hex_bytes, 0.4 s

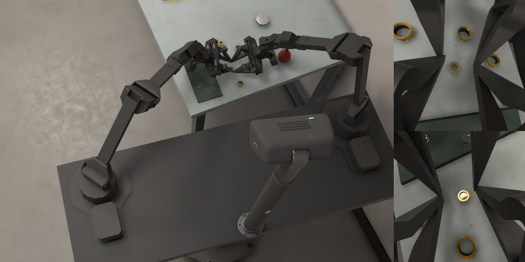R 217 1674 968, -68 73 -12, -15 2 99, 43. L 196 1666 965, 71 70 5, 7 0 -100, 38. Camera 1705, 4 92 38, 100 -4 0

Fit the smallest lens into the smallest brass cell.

9D08205C47EE8157F701989A7AB4988207ED80F014
